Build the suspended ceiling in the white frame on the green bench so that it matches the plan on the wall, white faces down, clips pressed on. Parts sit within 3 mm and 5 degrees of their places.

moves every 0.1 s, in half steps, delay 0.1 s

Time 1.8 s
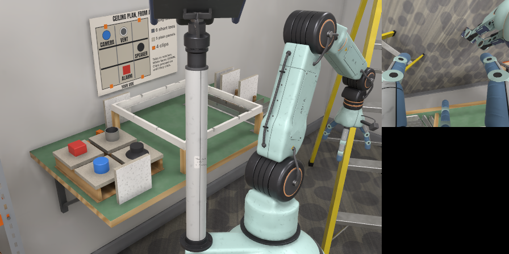C528 R632672542501600501400501498142t500418647i571541647m429541647e575562496

Re505490503
hold
R500500500
hold
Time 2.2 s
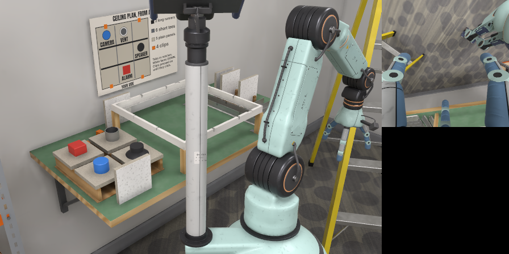C528 R632672542500600500400500498142t500418647i571541647m429541647e576560497

hold
hold
B501499501
B504497503
B508494507
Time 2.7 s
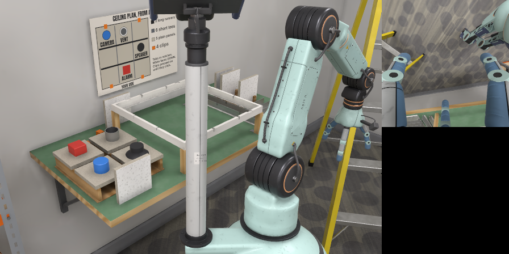C528 R632672542501600501400501498142t500418647i571541647m429541647e576560497

B514490512
B519486518
B524483522
B529480526
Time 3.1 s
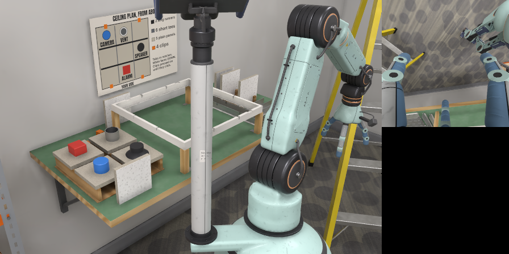C528 R633672552501600501400501493142t500418647i571541647m429541647e580560506

B533477529
B537475533
B541472536
B544470539
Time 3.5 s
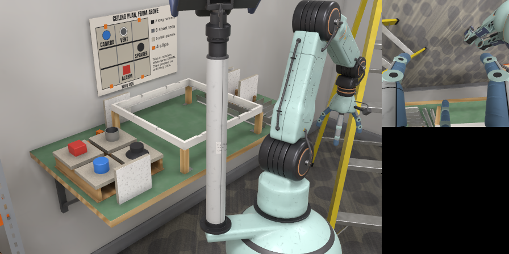C528 R635672571501600501401501486142t500418647i571541647m429541647e585560519

B547468541
B550466544
B551466545
B552465547
